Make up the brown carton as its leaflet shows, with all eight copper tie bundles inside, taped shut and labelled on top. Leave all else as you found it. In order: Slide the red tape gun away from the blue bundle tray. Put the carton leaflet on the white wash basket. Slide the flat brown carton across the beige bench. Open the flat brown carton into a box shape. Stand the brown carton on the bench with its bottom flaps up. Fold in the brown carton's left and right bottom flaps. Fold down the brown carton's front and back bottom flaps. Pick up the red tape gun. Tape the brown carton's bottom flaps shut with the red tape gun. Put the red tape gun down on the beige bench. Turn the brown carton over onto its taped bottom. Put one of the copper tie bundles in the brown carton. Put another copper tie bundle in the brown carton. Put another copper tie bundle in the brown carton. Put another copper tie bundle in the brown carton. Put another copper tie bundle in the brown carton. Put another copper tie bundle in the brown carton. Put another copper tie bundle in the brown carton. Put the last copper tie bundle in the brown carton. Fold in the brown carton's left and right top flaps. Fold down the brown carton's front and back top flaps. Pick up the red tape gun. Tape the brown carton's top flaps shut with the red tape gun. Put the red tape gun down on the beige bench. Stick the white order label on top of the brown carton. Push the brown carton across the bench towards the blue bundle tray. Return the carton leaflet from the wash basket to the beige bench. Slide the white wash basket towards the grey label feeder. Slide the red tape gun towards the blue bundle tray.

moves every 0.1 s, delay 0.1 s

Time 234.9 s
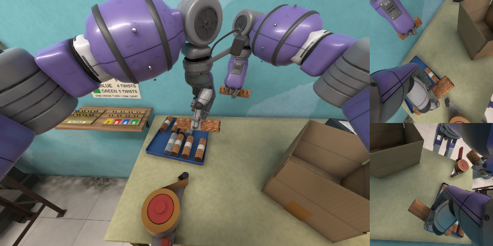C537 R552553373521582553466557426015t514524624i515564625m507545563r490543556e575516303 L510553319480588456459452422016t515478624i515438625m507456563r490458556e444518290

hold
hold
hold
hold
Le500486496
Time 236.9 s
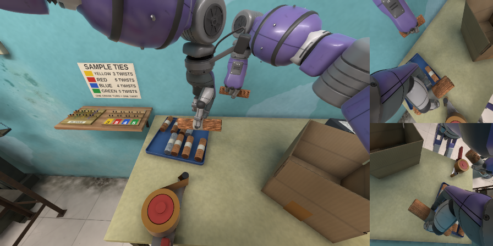C537 R552553373522582553465557426015t515525624i515564625m507545563r490543556e575516303 L511553319481587455462451421016t515478624i515438625m507456563r490458556e451487277

Re499488498
Re499485496
Re499485495
Re498486496
Re498488496
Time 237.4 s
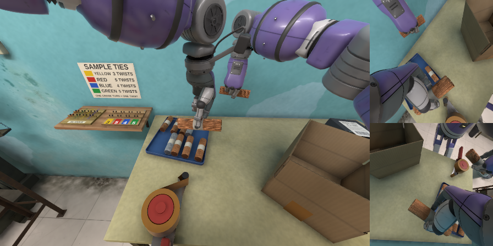C537 R552553373522582553466557426015t515525624i515564625m507545563r490543556e575511302 L511552319481587455462451421016t515478624i515438625m507456563r490458556e451488277

hold
hold
hold
B500498496
B499494485
B498489470
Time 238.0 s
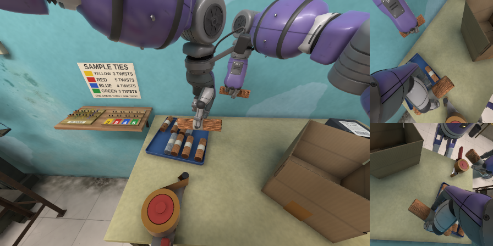C537 R552553373522582553466557426015t515525624i515564625m507545563r490543556e574508301 L511552319481587455462451421016t515478624i515438625m507456563r490458556e451488277

B496483455
B495478441
B494475431
B494473425
B494472424
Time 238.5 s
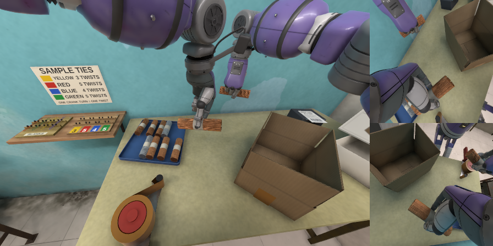C537 R552553373522582553465557426015t515525624i515564625m507545563r490543556e574508301 L511553319481587455462451422016t515478624i515438625m507456563r490458556e451488277

B494472424
Lt503464486m500499499r500499499 B494474429
B494477436
B495480444
B496484457
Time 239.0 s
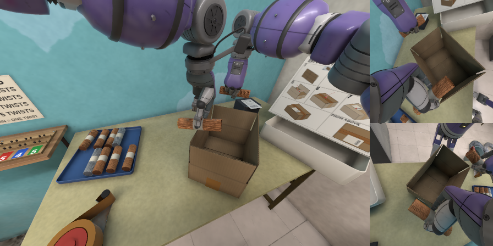C537 R552553373521582553465557426015t515525624i515564625m507545563r490543556e574508301 L511553319481587455462451422016t515478624i515438625m507455563r490457555e451488277

Ri507465483 B498490473
B499496489
hold
hold
hold
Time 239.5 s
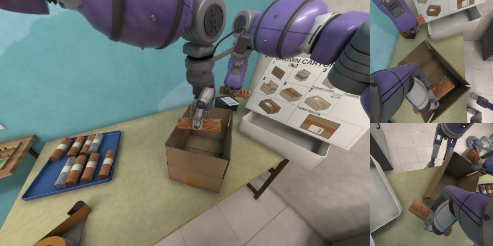C537 R552553373521582553465557426015t515525624i515564625m507545563r490543556e574508301 L511553319481587455462451421016t514477624i515438625m507455562r490457555e451488277

hold
L504519499500501500500e497514510
L505540499e495530520
L505553499
R499499500 L503552500500501500500e498532517
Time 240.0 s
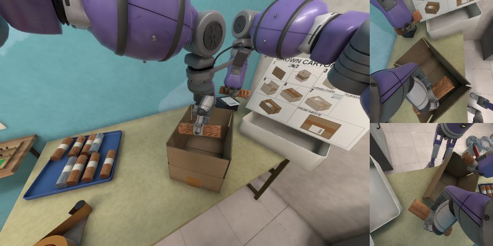C537 R552553373522582553465557426015t515525624i515564625m507545563r490543556e574508301 L512560319481587455462451422016t514477624i515438625m507455562r490457555e450493281

L501550500e497532515
L500551499e498535515
L500550500e497534512
L500549500e498536511
Re500500500 L500544500e499536509
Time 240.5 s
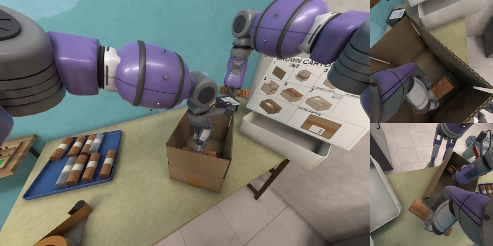C537 R552553373522582553465557426015t515525624i515564625m507545563r490543556e574508301 L513587319480587455461450422016t514477624i515438625m507455562r490457555e448510289

L500539499e497536507
L500530500e498531505
L500523500
L500512500
hold
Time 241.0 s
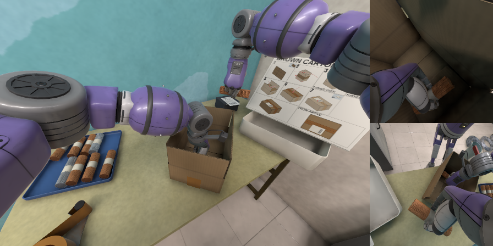C537 R552553373522582553465557426015t515525624i515564625m507545563r490543556e574508301 L513606319480587455461450422016t514477624i515438625m507455562r490457555e448527292

hold
hold
Lt505464487
hold
L499499499
hold
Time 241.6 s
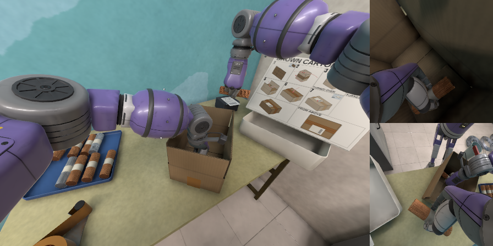C537 R552553373522582553465557426015t515525624i515564625m507545563r490543556e574508301 L513607319480587455461451422016t514477624i515438625m507455562r490457555e448527292

hold
hold
L500500500t502481495i503519493
Lt499500500i500501500
Lt500501500i500499500
Lt500502500i500499500
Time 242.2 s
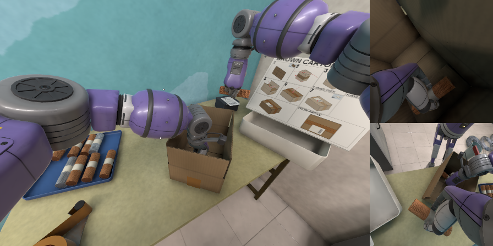C537 R552553373522582553465557426015t515525624i515564625m507545563r490543556e574508301 L512607319480587455461451422017t514478624i515437626m507455562r490457555e447527292

Li500500499
Lt500502500i500498500
Lt501506500i500490500m500501504r500502504
Li500490500r500503506
Lt501502500m500500506r500502508
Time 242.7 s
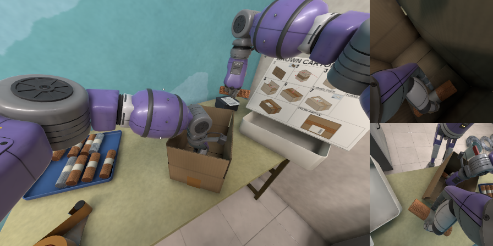C537 R552553373522582553465557426015t515525624i515564625m507545563r490543556e574508301 L512607319480587455461451422023t514482624i515432626m507455563r490457556e447527292

Lt500497500i500496500m500500506
Li500496500m500500506r500500504
L500499500m500501505
R499499499 L500488500i500496500r500500502
R497499498 L500469500
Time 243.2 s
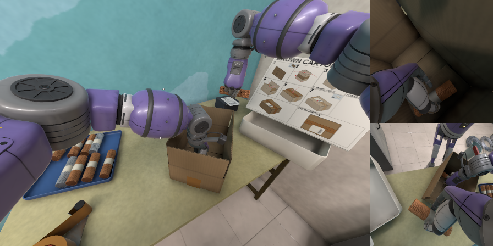C537 R552553373522582553465557426015t515525624i515564625m507545563r490543556e574508301 L512607319480587455461451422026t515482624i515426625m507456573r490459565e447527292

R495498497 L500453500i500500501
R495498497500501500500 L500445499i500501500e497469495
R495498497 L500442499e498468493
R495499497 L500442500e498470492
R493499496t503535486 L498442500e499473492
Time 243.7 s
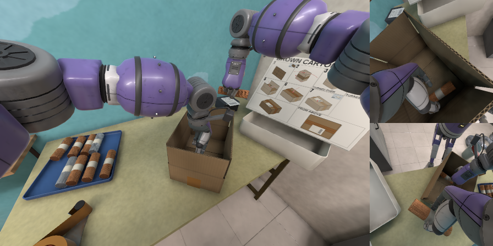C537 R550553372522582553465557426015t515525624i515564625m507545563r490543556e574508301 L513585319480587455461451422026t515482624i515424625m507457574r490459566e445515290

R492498495501501500500 L496444501e498474491
R485501490 L484453502
R474499484 L468463505
R463503477 L450477507
R456503473e494493499 L438484509e457496487
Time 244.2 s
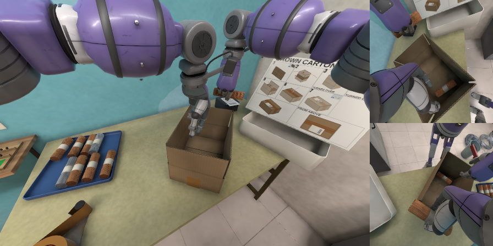C537 R543553368523581553464558427015t514525624i515564625m507545563r490543556e574507301 L506559320480587455461451422026t515482624i515424625m507457574r490459566e440504285

R456507473e491494500 L437488509e458497485
R461513475e491499503 L445490508
R472525482e495506504 L460493506
R484540491e499513505 L478496504
R495552497e502521507 L493499501
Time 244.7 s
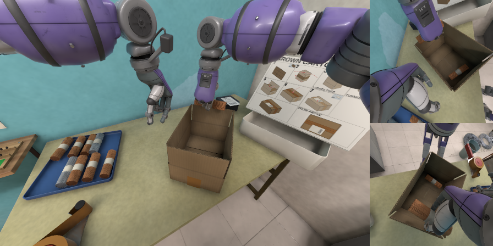C537 R523559355523581554464558427015t514525624i515564625m507545563r490543556e572506301 L478553324481587455461451422026t515482624i515424625m507457574r490459566e421503278

R500557499e503524507
R501556499e501524507 L500500500
R500555500e499524507 L500500500
R499553499e497523506
R500550499e496524506
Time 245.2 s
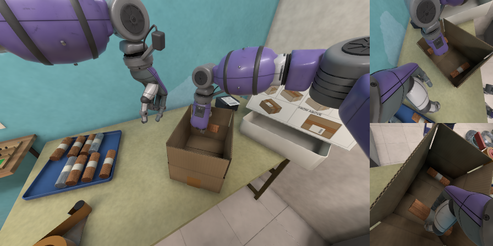C537 R522587355523581553464558427015t514525624i515564625m507545563r490543556e572517305 L476552324480587455461451422026t515482624i515424625m507457574r490459566e420503278

R500540500e497521504
R500533500e497518503
R500521500e497510502
R500510499
hold
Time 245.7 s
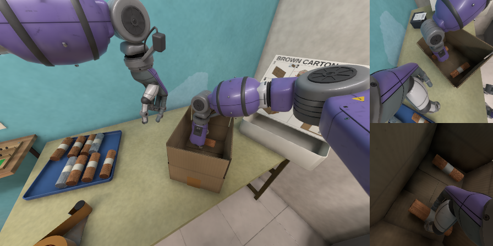C537 R522608355523582553464558427015t514525624i515564625m507545563r490543556e569527307 L476552324480587455461451422026t515482624i515424625m507457574r490459566e420503278

hold
hold
R500500500t502519495i503482494
Rt500501500i500499500
Rt500499500i500501500
Rt500499500i500502500
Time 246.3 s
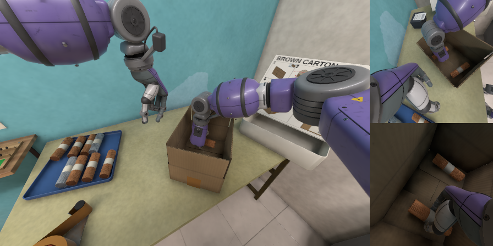C537 R522608355523581553464558427017t514522624i515565625m507545563r490543556e569527307 L476552324480587455461451422026t515482624i515424625m507457574r490459566e420503278

Rt500500499i500503500
Rt500499499i500504500
Rt501495499i500511500m500499504r500499504
Rt501495500i500513500m500498507r500499505
Rt501498501i500514501m500498507r500499505
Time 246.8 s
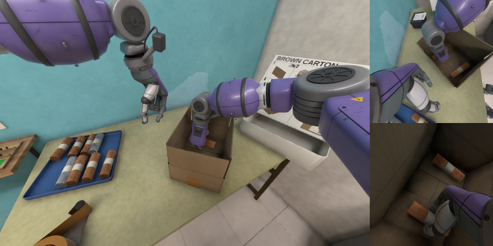C537 R522608355523581553464558427023t514518624i516567624m507544565r490542558e569527307 L476552324480587455461451422026t515482624i515424625m507457574r490459566e420503278

Rt500501501i499514501m499500506r500499505
Ri499514501m499501504r500499505
Ri498515501m500501503
R500489499t500501500i498515501 L500488500
R500466499i498516502m500500501 L500466500
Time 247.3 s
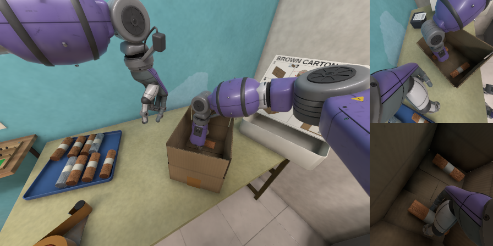C537 R522607355523581553464558427025t515518625i516572624m506543573r490540565e569527307 L476552324480587455461451422026t515482624i515424625m507457574r490459566e420503278

R500446500i499509501e507474494 L500461500
R501438500i500494500e505469493 L501476499e505492498
R500439500i501490500e502471493 Le503496499
R500439501i501491500e500473493
R500438501e499474492
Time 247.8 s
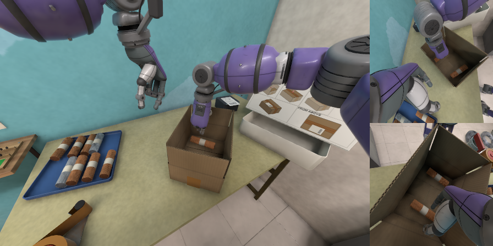C537 R522579354522581553464558427027t515518624i515578626m506543574r490540566e572515304 L476541324480587455461451422026t515482624i515424625m507457574r490459566e422498277

R500439500e495473492
R500439500
R499439500
R500452500
R500476500
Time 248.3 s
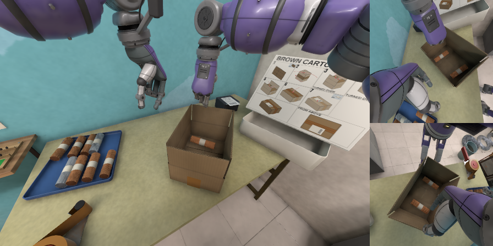C537 R522548354522582553464558427026t515518624i515576626m506543574r490540566e570502300 L476541324480587455461451422026t515482624i515424625m507457574r490459566e423498277

hold
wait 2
R500500500
R499500500
hold
hold
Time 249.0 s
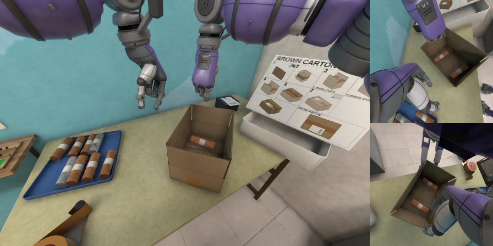C537 R522544355523581553464558427026t515518624i515576626m506543574r490540566e568500300 L476541324480587455461451422026t515482624i515424625m507457574r490459566e423498277

hold
B501503500
B503509499
B505518497
R497500500 B507525495
B508528495
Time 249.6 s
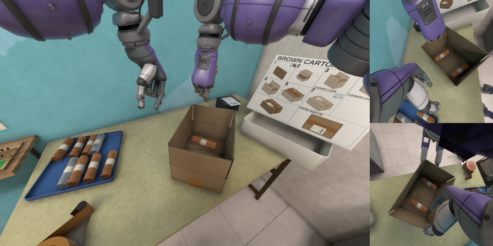C537 R521545355523582553464558427026t515518624i515576626m506543574r490540566e567500300 L476541324480587455461451422026t515482624i515424625m507457574r490459566e422498277

L498500500 B507525496
B505517497
B502508498
hold
hold
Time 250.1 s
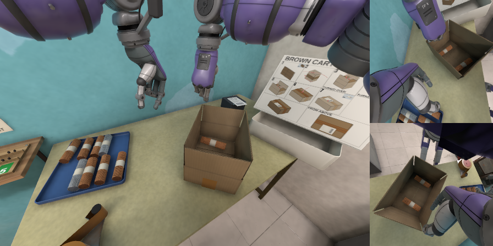C537 R522544354523581553464558427026t515518624i515576626m506543574r490540566e569500300 L476541324480587455461451422026t515482624i515424625m507457574r490459566e423498277

hold
hold
hold
R500503500e501513505 L500503500e498511505
R500512500499500500500e503538513 L501511500499500500500e496535513
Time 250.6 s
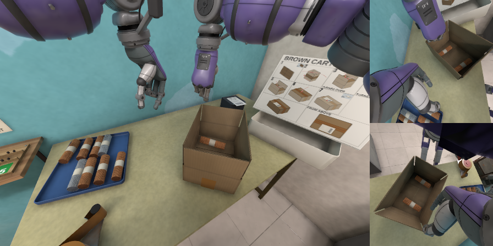C537 R521545354523581553464558427026t515518624i515576626m506543574r490540566e568500300 L476541324480587455461451422026t515482624i515424625m507457574r490459566e423498277

R500522501e502559519 L500521501e496555519
R500527502e499566518 L499527502e498562520
R500527501e496564516 L500527501e500562517
R501526499e495555512 L500526499e503556515
R501520499e497539507 L500521499e506549513
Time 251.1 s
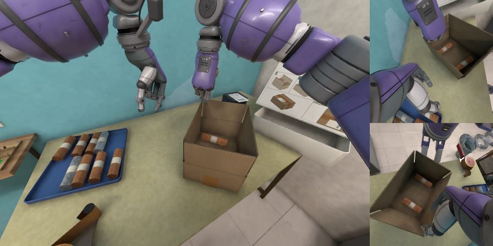C537 R522546352523582552464557426026t515518624i515576626m506543574r490540566e569518305 L477542322481587454461450423026t515482624i515424625m507457574r490459566e422514282

R500513499501500500500e498523504 L500514499e508541511
Re499510502 L501505499501500500500e509528508
R500499500e499501500 Le505512504
hold
hold
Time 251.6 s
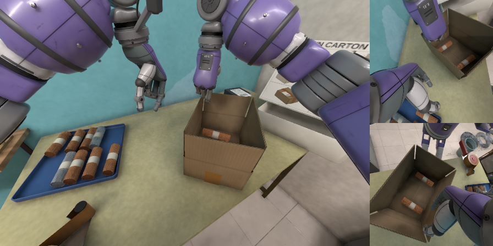C537 R522543350522581553464558427026t515518624i515576626m506543574r490540566e568521305 L477540320481587455461452422026t515482624i515424625m507457574r490459566e425523285

L500499500
R500496500499501501500t500502500i500495500 L501505501501502500500t500497500i500503500
R500475500496503504500t500504500i500493500e495477497 L503521505504510499500t500496500i500504500e490503496
R497454501492506508500t500504500i500493500e488457493 L502535510508518499500t500496500i500504500e482505494
R490447499489509510500t500505500e478449490 L492537511510520498500t500496500i500504500e477511490
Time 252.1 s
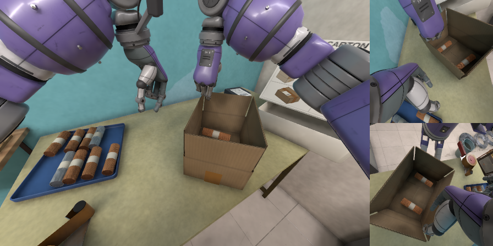C537 R522540350522583551462555426023t515520625i515572626m506543574r490540566e568518305 L478543321479588458457453423023t515480624i515427625m507457574r490459566e424524285

R482456497487512510500t500501500i500497499e469457490 L479531510509518498500t500497500i500504500e473518489
R472468494488515508500t500505499i500494498m500500499e464470493 L465523509507515498500t500499500i500501500e469518485
R464480491489517507500t500502500i499500500m500500501e466484496 L456517509507514499500t501491498i501509498m500500499r500500499
R457498488490517506500i500502500m500500501e474498501 L450512508506512499500t500499500i500502500m500499500r500501500
R454510486491517505500e483506504 L448510508506511499500t500493499i500507499r500500499
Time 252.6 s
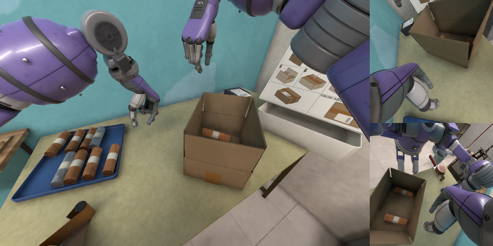C537 R513521348517594530441534427014t515525624i515565625m506543573r490540566e552499301 L468557326472593477435464433017t515476624i515431625m507457574r490459566e410531278

R452521485493515504500i500501500e490513507 L446509507505511499500t501485496i502514496m500500497r500500497
R452527485494514503500e494515506 L445509507505511499500t500499500i500501500m499500500r500500501
R452532485495513503500e494516506 L444509507505511499500t499507502i498492502m500500501
R455534485496512502500 L446509507505511499500i498489503m500500502r500500502
R455536485497511502500 L445509508506511499500m500500501
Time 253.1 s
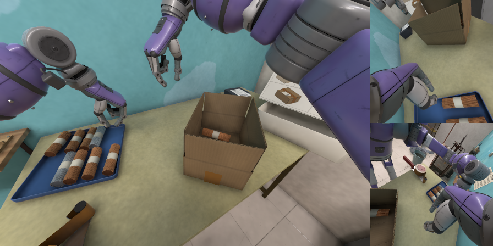C537 R490529340516598513420520443015t515525625i515568625m506543575r490540566e546505303 L440562331470595493422472444002t516466622i517441623m506456573r490460565e396536265

R456536485498510502500 L446509508506511499500
R456536485498510502500e488515503 L445509508506511500500
R456537485498510502500e483515503 L444509507505512500500
R457536486499510502500e482516502 L446510507505511500500
R458537486499510502500e481517501 L446510507505511499500
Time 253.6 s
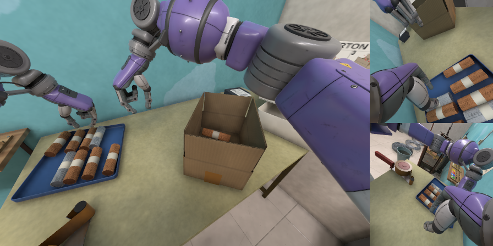C537 R466547332515599505410516459015t515525625i515568625m506543575r490540566e539513306 L412567335472596508412478458014t515474625i515433625m506456574r490460566e389539257

R457538486499510503500e480514499 L445509508506511499500
R459536487499509502500e478514497 L447508508506511500500
R464532488499508502500 L453507507505510500500
R470526490500507502500 L461506506504508500500
R475524491500506502500 L467506505503507501500
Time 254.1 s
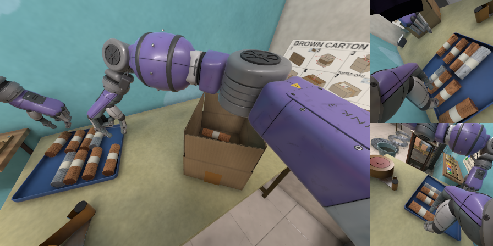C537 R443567324513599500404512475015t515525625i515568625m506543575r490540566e528521305 L383572340478595523405484475014t515474625i515433625m506456574r490460566e391538260

R484515494 L479504503502505501500
L491501501501502501500
hold
hold
hold
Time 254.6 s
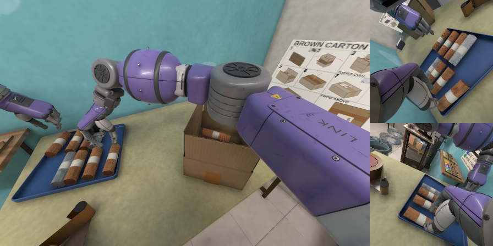C537 R436574321511599499403511480015t515525625i515568625m506543575r490540566e523524304 L374573341480594527403484481014t515474625i515433625m506456574r490460566e397533267

hold
L501501501
R501500501
hold
hold
hold
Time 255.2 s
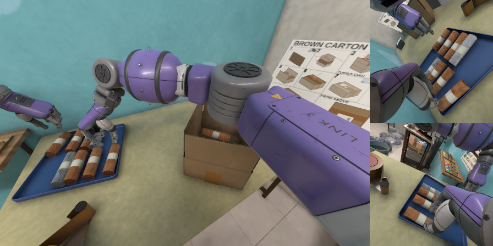C537 R436574322511599499403510480015t515525625i515568625m506543575r490540566e523524304 L374574341479594527403484481014t515474625i515433625m506456574r490460566e397533267

Re500493499
Re498485497 Le500501500
Re497478495
Re496477494
Re495478493
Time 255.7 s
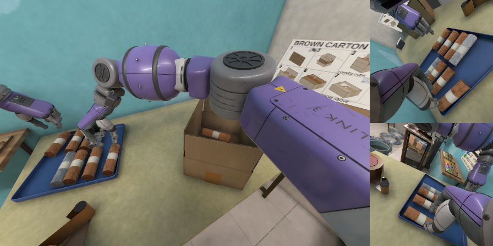C537 R436574321511599499403510480015t515525625i515568625m506543575r490540566e523519303 L374573341479594527403484481014t515474625i515433625m506456574r490460566e397533267

Re494481493
Re493482492
Re493484492
hold
hold
